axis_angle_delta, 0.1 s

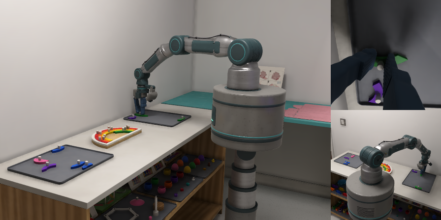R 606 -458 786, 0 0 -100, -84 55 1, 18. Base. Camera 195 1769 1332, 11 -97 -23, -99 -12 2

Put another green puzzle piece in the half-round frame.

position: 0.0 0.0 -0.2; gripper: 0.9
base: 0.0 0.0 0.0
